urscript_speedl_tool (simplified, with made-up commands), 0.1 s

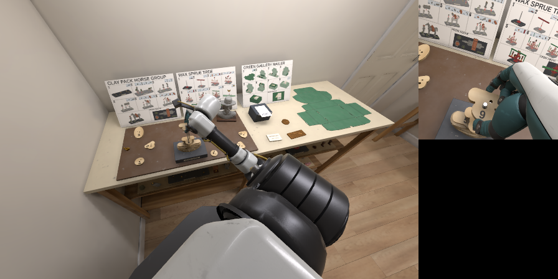R -110 468 477, -39 92 -6, -15 0 99, 31, tips 15 15 124, 15 78 126, 6 44 68, -10 42 60, -21 40 54. Base. Head -45 50. Camera 694, 0 77 64, 100 0 0

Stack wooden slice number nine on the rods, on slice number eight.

speedl(in_tool([0.000, -0.001, 0.011, 0.03, -0.01, -0.08]), a=5)
rq_move(211)
set_thumb([0.000, 0.000, 0.000])
set_index([0.000, 0.000, 0.000])
set_middle([0.000, 0.000, 0.000])
set_ring([0.000, 0.000, 0.000])
set_little([0.000, 0.000, 0.000])
set_base([0.000, 0.000, 0.00])
set_head([0.00, 0.00])
